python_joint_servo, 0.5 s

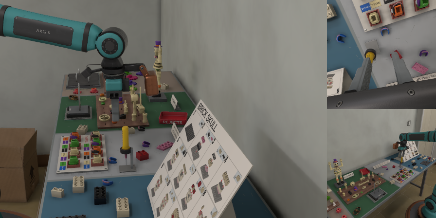R joints 7 -11 112 1 78 -8, 544 -58 168, 2 1 -100, -1 100 1, 37. Base. Camera 590 -1406 641, 7 94 -32, 100 -7 0
arm.servo_j([0.125, -0.187, 1.948, 0.013, 1.361, -0.134])
arm.gripper.move(0.037)
base.move(0.000, 0.000, 0.000)

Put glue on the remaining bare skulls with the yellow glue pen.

arm.servo_j([0.184, -0.124, 1.892, -0.001, 1.368, -0.181])
